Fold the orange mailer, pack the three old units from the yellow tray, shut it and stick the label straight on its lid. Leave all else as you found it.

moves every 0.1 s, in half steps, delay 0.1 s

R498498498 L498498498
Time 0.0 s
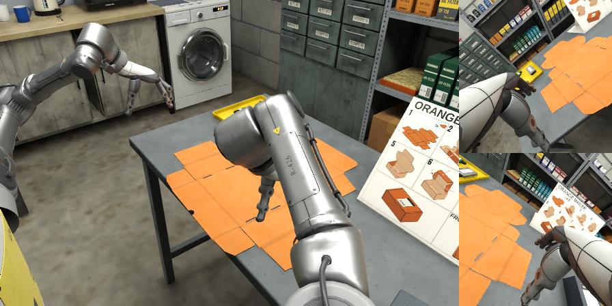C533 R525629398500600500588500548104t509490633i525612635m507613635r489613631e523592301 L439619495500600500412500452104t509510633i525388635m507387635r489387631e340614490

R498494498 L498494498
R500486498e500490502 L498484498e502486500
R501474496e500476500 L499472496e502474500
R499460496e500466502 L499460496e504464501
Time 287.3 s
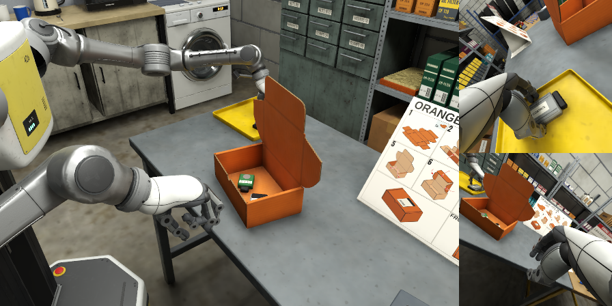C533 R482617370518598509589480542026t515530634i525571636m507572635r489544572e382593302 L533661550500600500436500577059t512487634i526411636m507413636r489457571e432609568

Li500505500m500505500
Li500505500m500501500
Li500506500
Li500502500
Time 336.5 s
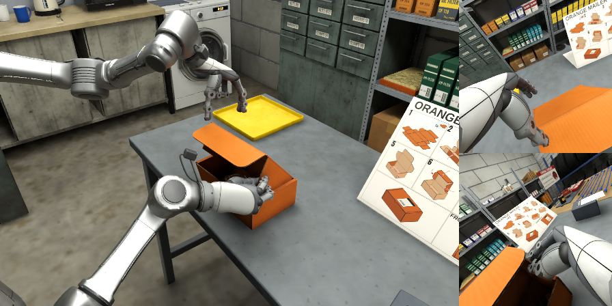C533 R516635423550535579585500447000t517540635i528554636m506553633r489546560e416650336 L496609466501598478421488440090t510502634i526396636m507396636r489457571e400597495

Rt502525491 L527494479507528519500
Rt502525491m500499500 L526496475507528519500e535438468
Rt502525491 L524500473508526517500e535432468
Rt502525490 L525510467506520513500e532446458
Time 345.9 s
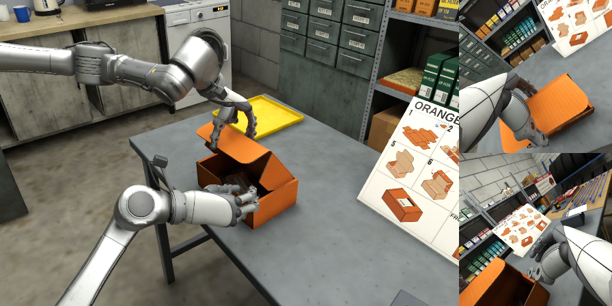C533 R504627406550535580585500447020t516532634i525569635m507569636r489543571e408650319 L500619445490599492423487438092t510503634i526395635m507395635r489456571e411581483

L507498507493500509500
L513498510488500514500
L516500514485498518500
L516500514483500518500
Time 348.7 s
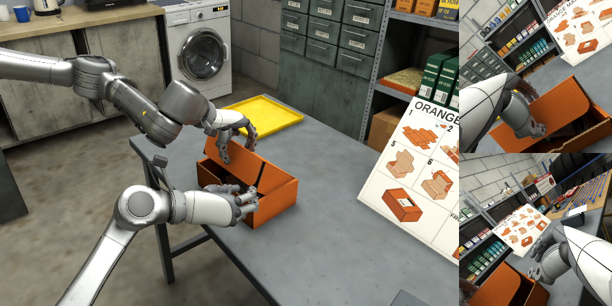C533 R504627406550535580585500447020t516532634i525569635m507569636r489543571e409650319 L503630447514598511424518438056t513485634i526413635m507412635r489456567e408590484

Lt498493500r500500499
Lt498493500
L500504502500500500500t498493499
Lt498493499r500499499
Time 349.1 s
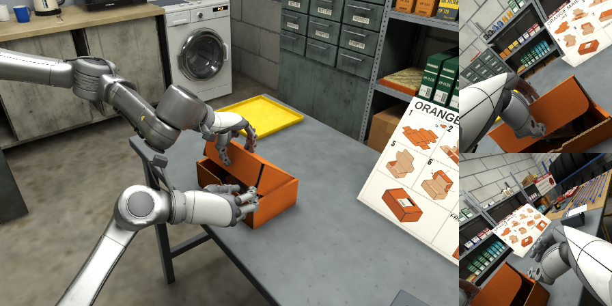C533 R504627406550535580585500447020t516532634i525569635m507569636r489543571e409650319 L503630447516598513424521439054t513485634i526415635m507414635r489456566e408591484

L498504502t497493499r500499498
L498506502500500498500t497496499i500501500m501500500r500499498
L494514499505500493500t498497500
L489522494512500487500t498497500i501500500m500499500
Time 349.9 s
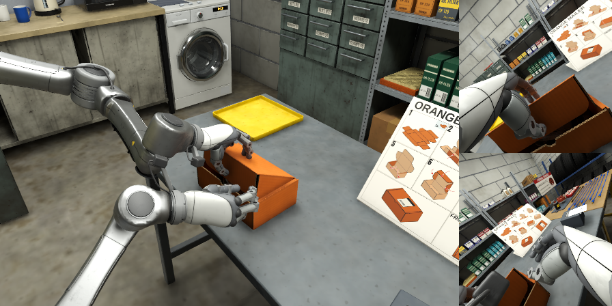C533 R504627406550535580585500447020t516532634i525569635m507569636r489543571e409650319 L501637445533590527429543443055t513485634i526414635m507413635r489456565e405598483

L496516499507500491500t497493500r500499498e497512494
Lt497494500
Lt497494500i500503500
Lt497496499i500502500m500501500
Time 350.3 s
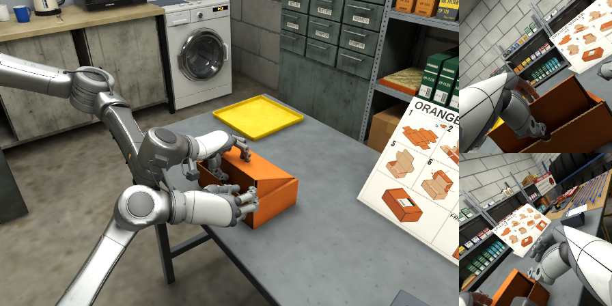C533 R504627406550535580585500447020t516532634i525569635m507569636r489543571e408650319 L501639445537588529431548445054t513484634i526414635m507414635r489455563e405599482

L499502504497498504500t498497500i500501500
L499500504493498507500t500499500m500501500
L498500502490500513500t500499500i500499500m500499500
L496502501483500522500t500499500
L492504499480500526500t500499500i500499500m500499500
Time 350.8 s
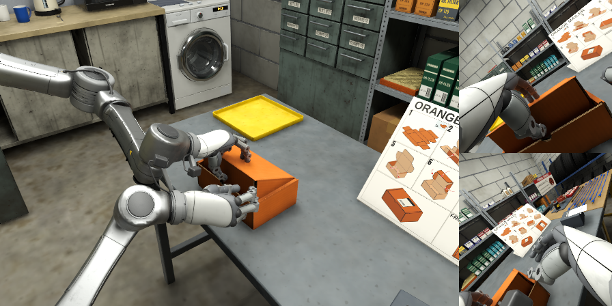C533 R504627406550535580585500447020t516532634i525569635m507569636r489543571e408650319 L500639445531592525429540443059t512488634i526413635m507412635r489455563e405598483

L485510492478500525500t500499500i500499500
L478518487481500524500i500499500m499500500
L474522482485500520500i499500500m500502500e501504496
L476522483488500516500m500503500
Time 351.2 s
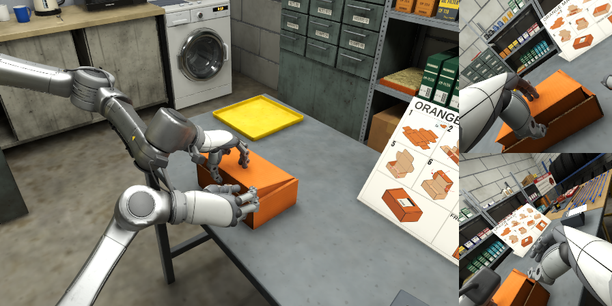C533 R505627407550535580585500447020t516532634i525569635m507569636r489543571e409650319 L497641443516598513424521439061t512487634i526411635m507408635r489455563e405599483

R498498500 L482518487490500513500m500504500
L487514492491500509500m500504500
Lm500504500
L494506499497500504500
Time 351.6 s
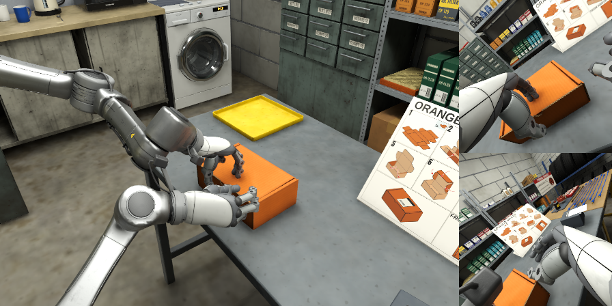C533 R505627406550535580585500447020t516532634i525569635m507569636r489543571e409650319 L493645440507600506422509438062t512487634i525411635m507408635r489455563e404600483

Lm500507500
Li501501500
Lm500508500
hold
R500496500498500500500t500502500i500499500m500497500 L496504499m499508500
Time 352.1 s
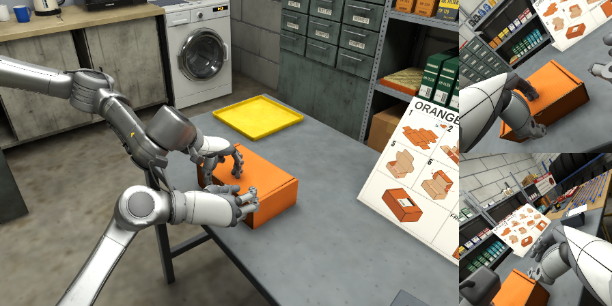C533 R505627406550535580585500447020t516532634i525569635m507569636r489543571e409650319 L493645440507600506422509438061t512487634i526411635m507408635r489455563e404600483

R506494497494498503500t501505500i500496500m500494500 L498494500m499508500
R515490492487494506500 L496480499m499507500
R526482485481490509500t501504500i500496500m500494499 L494456501m500502500r500500501
R533476480474488513500t501504500i500496500m500494499 L487440506500500498500i499499500m500497500r500501504
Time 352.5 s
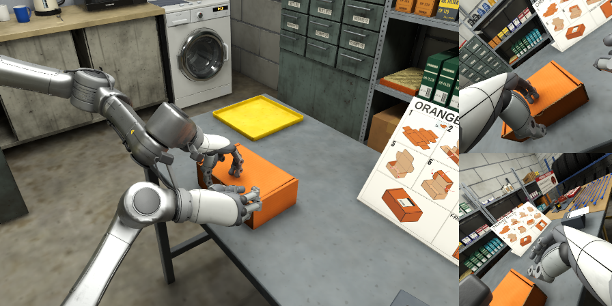C533 R508626405545544578587499451010t516537634i525565635m507562635r489543571e416645315 L493641439506600505422508438057t512487634i526412635m507416635r489455563e405598483

R535474479470486514500t501504500i500496500m500495500 L472434514503500496500m500495500r500501505e498476528
R535476479470486514500t501504500i500496500m500496500 L455436520505500495500r500501505e490478541
R535476481470484512500t501504500i500496500m500497500 L440436526507500493500r500501504
R532478484471484508500t501504500i500496500 L438442528507500493500
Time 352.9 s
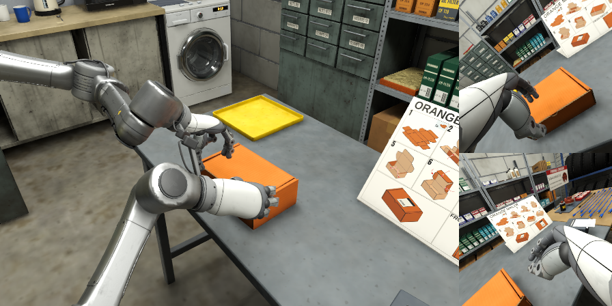C533 R516623400531563571592499461000t517542634i525559635m507556635r489543571e433630307 L485627443511599508423513438060t512487634i525411635m507411635r489456570e403594492

R526482487474480500500t501504500i500495500e550436473 L449456521505498495500
R517488492479478493500t500504499i500498499m500498499e532446470 L466472513505498497500
R513490496482476487500t501513495i498494497m499493497r500500498e520458474 L483486508
R510492499482474485500t502521491i497491496m499489495r500500497
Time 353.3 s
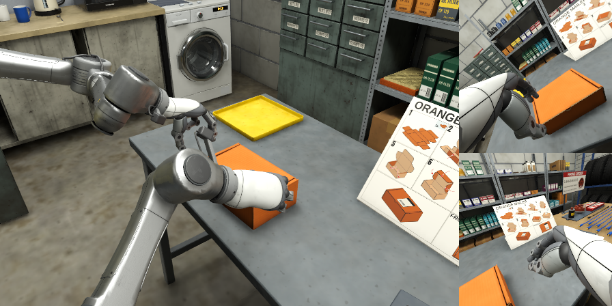C533 R520621398523574563597490476000t518546634i525556635m507554635r489543570e440619301 L477620447514598511424518438060t512487634i525411635m507411635r489457571e400594497

R508494501482472483500t501511496i499495498m500495498r500500497
R506492503484472482500t500501500i500498500m500501500r500500497
R506492501484472482500t500501500m500501500r500500497
R508494501484472484500r500500497
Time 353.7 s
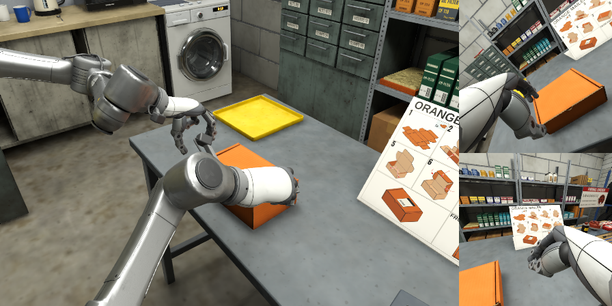C533 R522620398521579558597477496000t518546634i526557635m507553634r489544567e442614297 L477620447513598511424517438060t512487634i525411635m507411635r489457571e400594497

R508494501482472483500m500499500r500501498
R506494501482472483500
R506492501484474484500r500501500
R506492503484472482500t500503499r500500501
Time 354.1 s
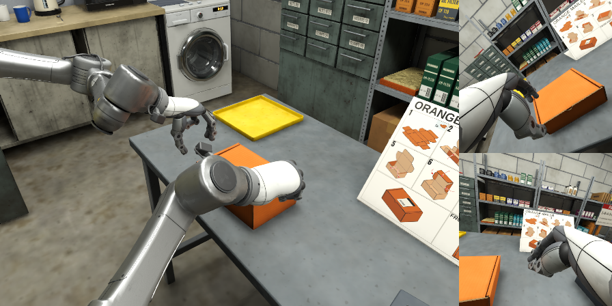C533 R524620397519584551592467520000t518546634i526557636m507553635r489544564e444605293 L477620447513598511424517438060t512487634i525411635m507411635r489457571e400594497

R506494503484472484500t500503499r500500501
R508494501484472484500t500503499
R508494501484472484500t500503499
R506494501482474483500t500503499
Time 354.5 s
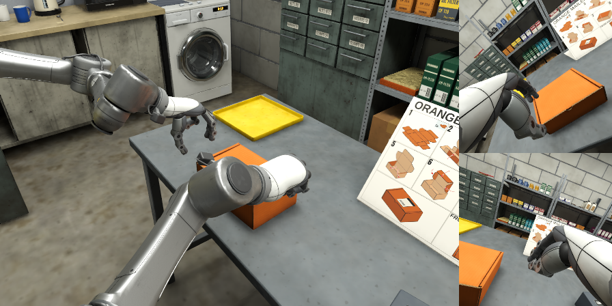C533 R526619398520587545581460543000t518546634i526557636m507553635r489545565e447596290 L477620447513598511424517438060t512487634i525411635m507411635r489457571e400594497

R506492503482474483500t500503499
R506492503484472484500t500503499
R506494501484472484500t500503499
R504494501486476486500t500503499
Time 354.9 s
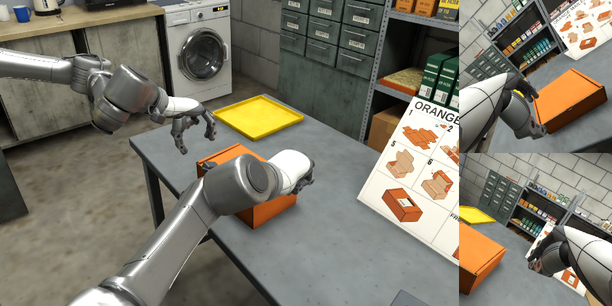C533 R529618398523590537563457565000t518546634i526557636m507553635r489545565e451583289 L477620447513598511424517438060t512487634i525411635m507411635r489457571e400594497

R502494500489482488500t500503499
R500494500493488493500t500503499
Rt500503499
Rt500503499
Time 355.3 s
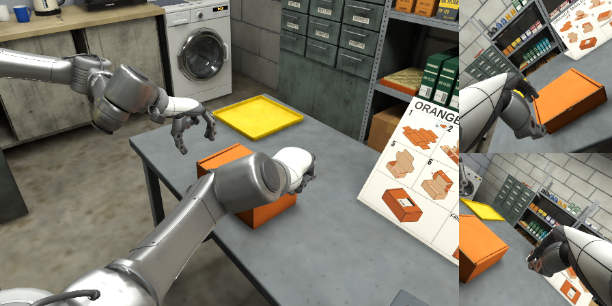C533 R530618397525591534554458573000t518546634i526557636m507553635r489545565e453577289 L477620447513598511424517438060t512487634i525411635m507411635r489457571e400594497

Rt500503499
Rt500503499
R498498502t500503499
Rt500503499e499526506
Rt500503499e493558509
Rt500503499e490574515
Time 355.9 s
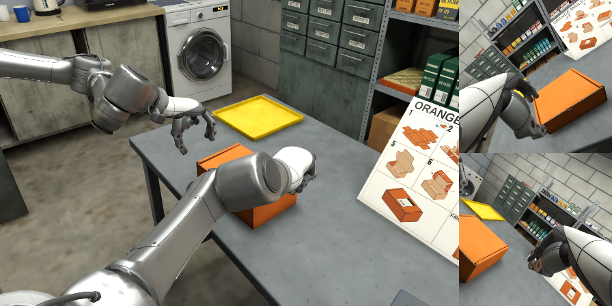C533 R530618397524591534554458573000t518546634i526557636m507553635r489545565e452582290 L477620447513598511424517438060t512487634i525411635m507411635r489457571e400594497

Rt500503499e489580521
Rt500503499e488586529
Rt500503499e485590536
R498496502498500498500t500503499e484590546
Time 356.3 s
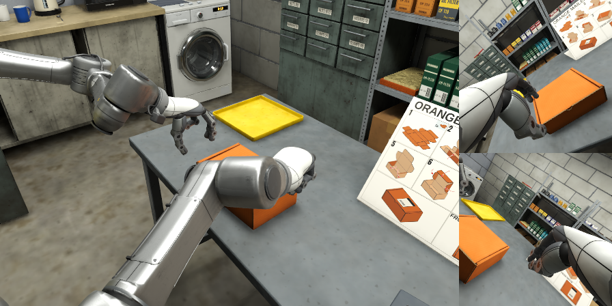C533 R530618397524591535554458573000t518546634i526557636m507553635r489545565e449600295 L477620447513598511424517438060t512487634i525411635m507411635r489457571e400594497

Rt500503499e484590556
Rt500503499e483588568
Rt500503499e481584578
Rt500503499e482578586
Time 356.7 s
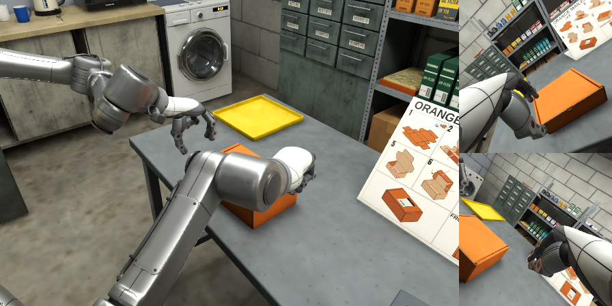C533 R530618397525591534553458573000t518546634i526557636m507553635r489545565e445618308 L477620447513598511424517438060t512487634i525411635m507411635r489457571e400593497

R496498501t500503499e484564585
Rt500503499e492534555
R497496504t500503499
Rt500503499
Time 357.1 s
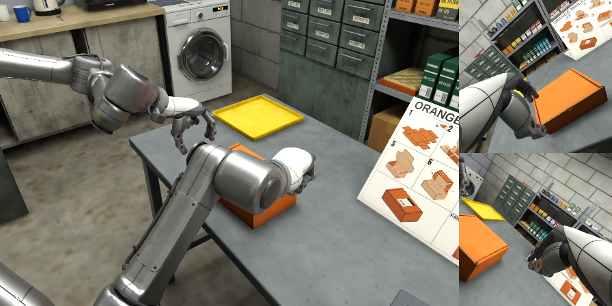C533 R530618397525591534553458573000t518546634i526557636m507553635r489545565e442627319 L477620447513598511424517438060t512487634i525411635m507411635r489457571e400594497

Rt500503499
Rt500503499
R501496492t500501500i500500499m500501500r500500501 L497498504500504500500t501497500i500504500m500503500
R506496475500502500500t499493500i501508500m500509500r500499503 L497498510500510500500t501495500i500505500m500505500
R513496447500502502500t497485501i501511501m500514501r500499505 L498498518500516500500i500505500
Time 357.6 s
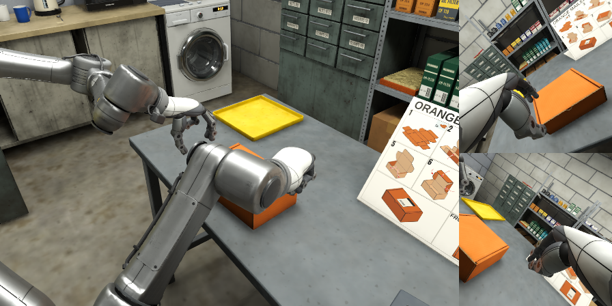C533 R530618397525591534553458573000t518546634i526557635m507554635r489545565e443627319 L477620447513598511423517439059t512486634i525412635m507412635r489457571e400593497

R521496420498504502500t497483500i500514500m500516500r500499505 L498498530500524502500t501496500i500505500m500505500
R527496403496504501500i499510500m500512500 L501496536498532502500t501496500i500505500m500505500
R528496397495504503500 L501496538498536502500t501496500i500505500m500504500e462482559
R529494395495504503500 L500496540500534502500t501496500i500505500m500504500e462480555
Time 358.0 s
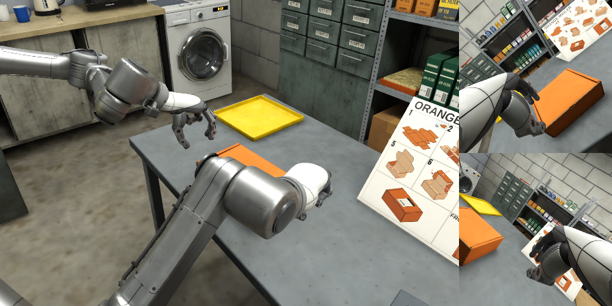C533 R535618381525592532556460573026t515529634i526572635m507571635r489543571e442623310 L478620452514599509413516453046t513481634i525419635m506419635r489457571e395592506

R529494395496504501500 L500498540500534502500t501496500i500505500m500504500e461482551
R531496393496504501500 L500498540500536502500t501496500i500505500m500504500
R531494395497506504500 L501496538500536502500t501496500i500505500m500504500
R529494395497506504500e508468475 L501496538498536502500t501496500i500505500m500504500
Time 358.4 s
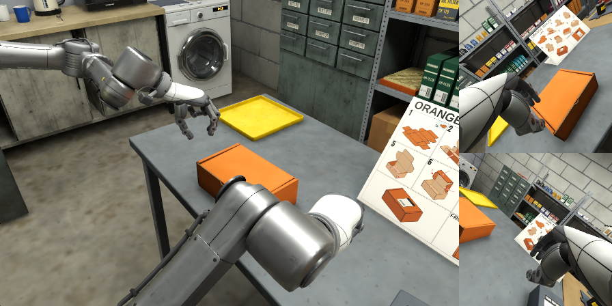C533 R542617355523593529559463572030t515528634i525574636m507574635r489543571e441614297 L479620461514599505403514480034t514475634i525426635m506424635r489457571e385587519

R529494395496504501500e511468479 L500496540498534502500t501496500i500505500m500504500
R529496395496504501500 L500498540498534502500t501496500i500505500m500504500
R531496395495506503500 L501498538500534502500t501496500i500505500m500504500
R531494395495506503500 L501496538500536502500t501496500i500505500m500504500
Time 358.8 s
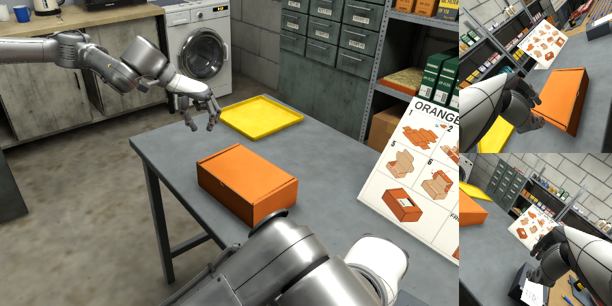C533 R549617332522594526562465571030t515528634i525574636m507574635r489543571e443607292 L480620469512599501401512506023t515470634i525433635m506430635r489457571e377582527

R528494399494504501500 L500496540500536502500t501496500i500505500m500504500
R524494412496504501500 L502496541498534502500t501496500i500505500m500504500
R517494436496504501500 L502496541498534502500t501496500i500505500m500504500e492460513
R507496463 L501496538500536502500t501496500i500505500m500504500
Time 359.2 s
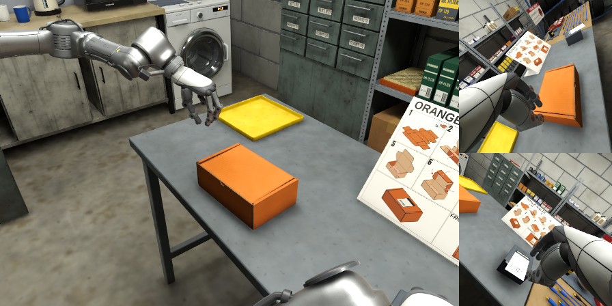C533 R555617312521595524565468569030t515528634i525574636m507574635r489543571e447597291 L480620477511599497406511532012t516465634i525439636m506435635r489457571e373575531

R500496486 L500498540500534502500t501496500i500506500m500505500
L501496538500534502500t501496500m500505500
L501496536500534502500t501496500m500505500
L500496530500528502500t501496500m500505500
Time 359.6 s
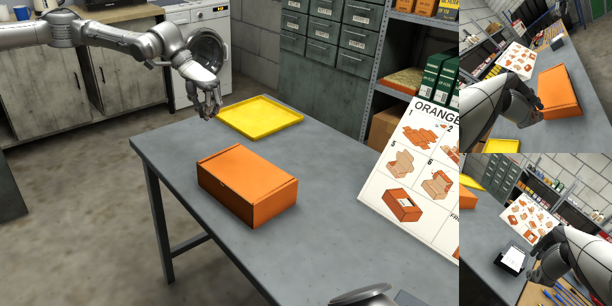C533 R556616309521595522565469569030t515528634i525574636m507574635r489543571e448596291 L481620484508600495415510552002t517461634i526444636m506440635r489457571e373570532

L499498522500520502500t501496500
L498496514500514500500t501496500
Lt500498499i500502499m500501499
Lt501489496i499506497m500505497r500500499
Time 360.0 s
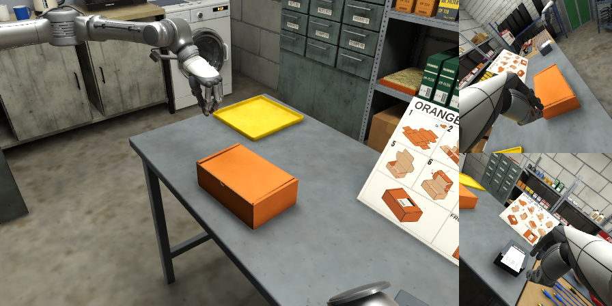C533 R556617309521595522565469569030t515528634i525574636m507574635r489543571e447596290 L482619489507600494425509566000t517456634i526445636m506445635r489457571e375569531

Lt502480492i497510496m499510495r500500497
Lt501487496i498506498m500506498r500500497
R496504501502500498500 Lt500498499i499502499m500500501r500500497
R495514503507500493500 Lt499500500m500498501r500500497
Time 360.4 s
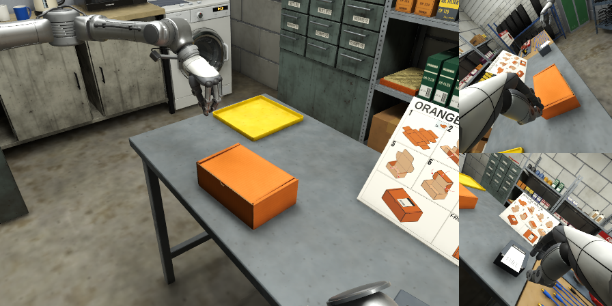C533 R556616309521595522565469569030t515528634i525574636m507574635r489543571e447596290 L482619489507600494425509566000t518453633i526445636m506449634r489457568e375569531

R493528507514500488500 Li499502499m500499500r500500497
R490542511519500482500 Lr500499498
R490554513523500477500
R490560513526502473500 Lt500497499r500499500
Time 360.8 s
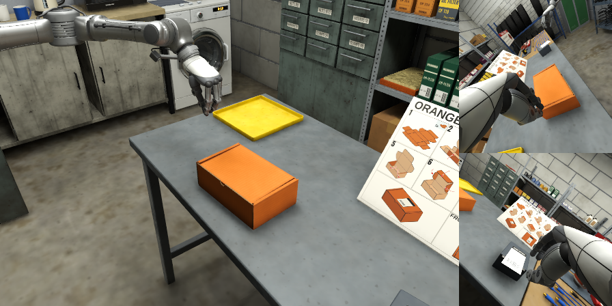C533 R556624311531589533561455565030t515528634i525574636m507574635r489543571e442607291 L482619489507600494425509566000t518455634i526445635m507447634r489456565e375569531

R490562513528502474500
R490562513528500476500
R496560518523500479500 Lt500498499
R503552523519500482500 Lt500498499
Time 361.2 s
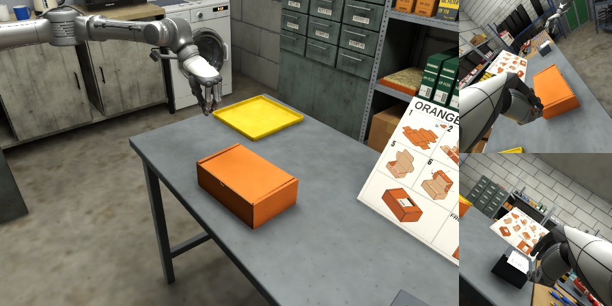C533 R555635313545576547552435555030t515528634i525574636m507574635r489543571e437618296 L482619489507600494425509566000t518455634i526445636m507447634r489455565e375569531

R511542526514500486500
R518532529509500491500
R522520529
R519508525500500498500
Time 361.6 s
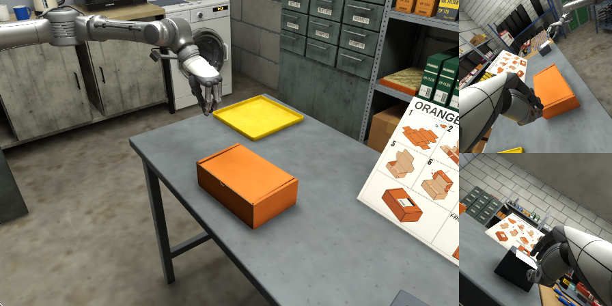C533 R558645319552565555545424547030t515528634i525574636m507574635r489543571e441620304 L482619489507600494425509566000t518455634i526445636m507447634r489455565e375569531

R515502520
R514498518
R510498516
R507496511
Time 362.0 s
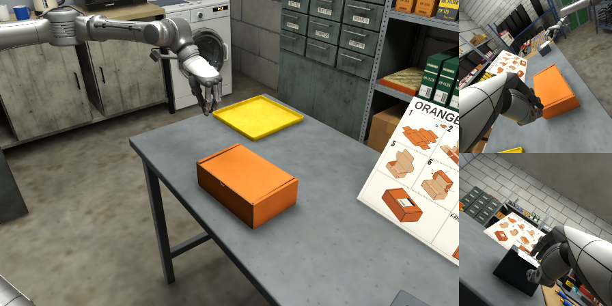C533 R563647324553564555544423547030t515528634i525574636m507574635r489543571e447615308 L482619489507600494425509566000t518455634i526445636m507447634r489455565e375569531

R501496506
hold
R496496501
hold
hold
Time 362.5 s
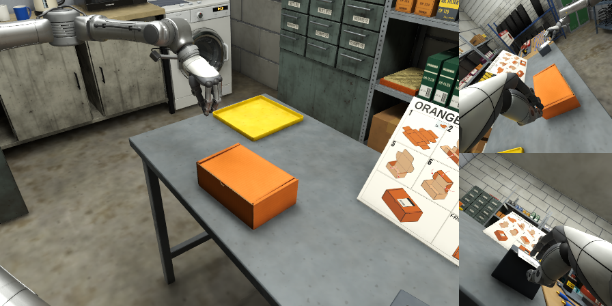C533 R564647325553564555544424547030t515528634i525574636m507574635r489543571e448615309 L482619489507600494425509566000t518455634i526445636m507447634r489455565e375569531

hold
hold
R494494503
hold
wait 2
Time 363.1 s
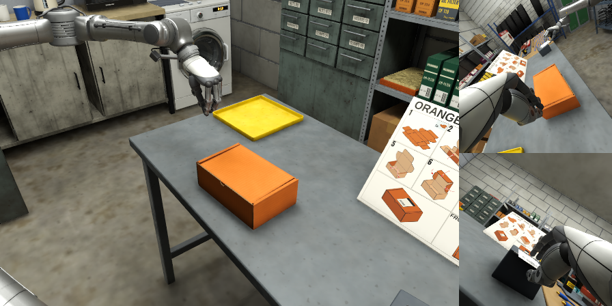C533 R564647325553565555544424547030t515528634i525574636m507574635r489543571e448615309 L482619489507600494425509566000t518455634i526445636m507447634r489455565e375569531

Rt500502500i500498500m500499500
Rt501505500i500494500m500495500
hold
Rt501504500i500494500m500495500
Rt500503500i500494500m500495500
Rt500503500i500494499m500495500
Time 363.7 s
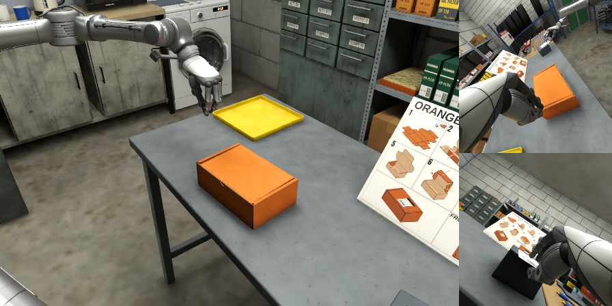C533 R564647325553565555544424547019t516533634i525567636m507569635r489543571e448615309 L482619489507600494425509566000t518455634i526445636m507447634r489455565e375569531

Rt501503500i500494499m500495500
Rt501504500i500495500m500495500
Rm500495500
Rt501504500i500496500m500495500
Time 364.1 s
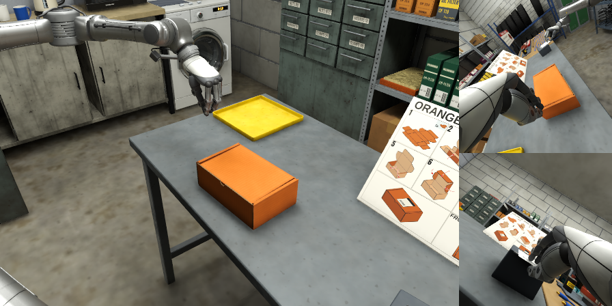C533 R564647325553565555544424547007t516537634i526559635m507561635r489543571e448615309 L482619489507600494425509566000t518455634i526445636m507447634r489455565e375569531

Rt501504500i500499500m500495500
Rt501505500m500500499
Rt500502499i500498499m500498499
Rt501507498i499495499m500496498r500500499
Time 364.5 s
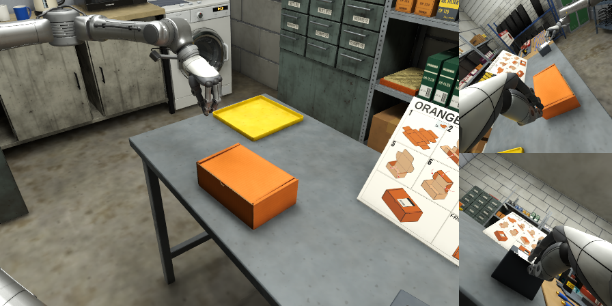C533 R564647325553564555544424547005t516538635i526559636m507559636r489543571e447615309 L482619489507600494425509566000t518455634i526445636m507447634r489455565e375569531

Rt501508497i499494498m499495498r500500497
Rt501508497
Rt501508498i499496498r500500497
Rt500507498r500501497
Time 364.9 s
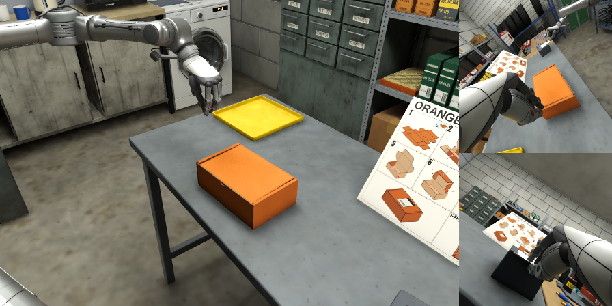C533 R564647325553564555544423547002t517539634i526557635m506558635r489543568e448615309 L482619489507600494425509566000t518455634i526445636m507447634r489455565e375569531

Rt500507498
R496498501t500508498i499495498m500495498r500501498
R496494501t500509497m500494498r500501498
R496486501t500510497i498494498r500501497
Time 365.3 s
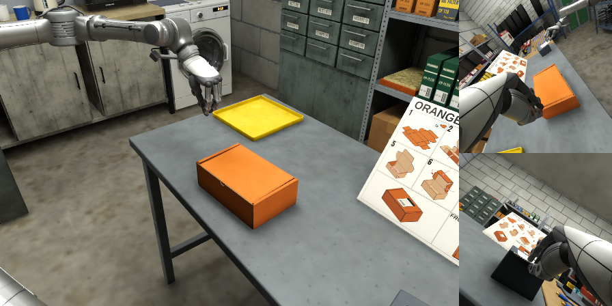C533 R564646325553564555544423547001t517541634i526557635m507558635r489545565e447615309 L482619489507600494425509566000t518455634i526445636m507447634r489455565e375569531

R494476501t500510497i498493498m500493497r500501497
R492466499t500509497
R490454497t500509497i498493497r500501498
R489446494t499509497
